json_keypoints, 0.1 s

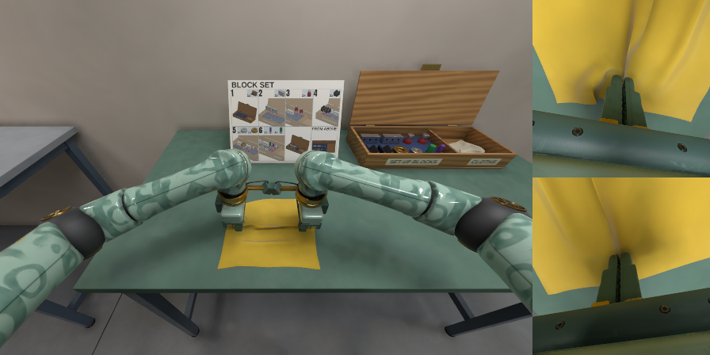R 465 -102 875, 1 1 -100, 100 -1 1, 2. L 467 77 875, -1 0 -100, -100 1 1, 2. Base. Head 0 43. Camera 163 0 1342, 73 0 -68, 0 -100 0
{"right": {"points": [464.3, -103.5, 995.3, 454.2, -102.4, 875.2, 476.1, -102.6, 875.4]}, "left": {"points": [468.8, 76.3, 994.7, 456.3, 76.7, 874.9, 478.3, 76.6, 874.6]}, "base": [0.0, 0.0, 0.000], "head": [-0.002, 0.750]}

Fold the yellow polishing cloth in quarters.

{"right": {"points": [464.0, -104.5, 1006.8, 453.9, -103.4, 886.7, 475.5, -103.6, 886.9]}, "left": {"points": [469.1, 75.1, 1006.2, 457.3, 76.6, 886.3, 478.4, 76.5, 886.1]}, "head": [0.000, 0.750]}
